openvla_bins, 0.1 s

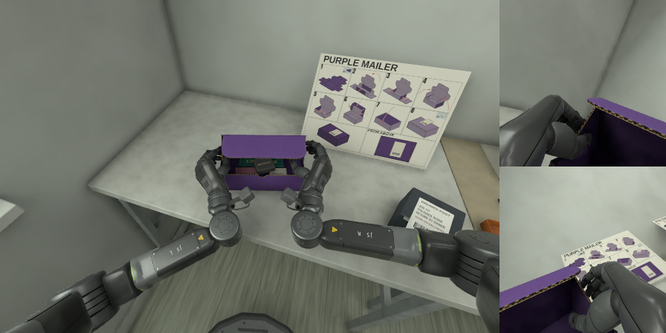R 144 -41 607, -29 -57 77, 77 -61 -16, 37, tips 16 19 124, 21 76 124, 3 66 125, -13 70 122, -28 73 109. L -77 -40 615, 26 -58 77, 80 58 17, 0, tips 17 -40 124, 21 -56 127, 4 -49 125, -11 -45 120, -28 -49 110. Base. Head 3 44. Camera 543, 0 -67 -75

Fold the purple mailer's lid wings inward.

131 133 120 128 128 128 169 128 126 128 128 127 130 128 132 128 128 131 128 128 131 128 128 128 128 128 128 128 1 128 128 128 128 128 128 128 128 128 128 128 128 128 128 128 128 128 128 128 128
